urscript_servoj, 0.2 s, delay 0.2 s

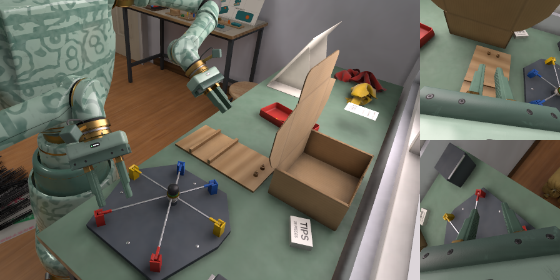R joints 64 36 -75 121 65 -128 -21, 513 -178 143, 63 -24 -74, -58 -77 -25, 44. L joints 81 64 -102 134 30 -83 -63, 500 249 161, 82 0 -57, 1 -100 1, 20. Torso joints 299. Base. Camera 863 -413 596, -42 68 -60, 81 58 9
servoj([1.1135, 0.6352, -1.3069, 2.1052, 1.1381, -2.2355, -0.3691]) # right
rq_move(154) # right
servoj([1.4058, 1.1104, -1.7755, 2.3421, 0.5195, -1.4447, -1.0912]) # left
rq_move(209) # left
set_torso([0.299])
set_base([0.000, 0.000, 0.0000])

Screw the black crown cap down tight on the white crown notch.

servoj([1.1343, 0.8367, -1.3966, 2.2436, 0.8801, -1.9429, -0.7342]) # right
servoj([1.4058, 1.1099, -1.7754, 2.3421, 0.5204, -1.4463, -1.0907]) # left
set_base([0.000, 0.000, 0.0003])
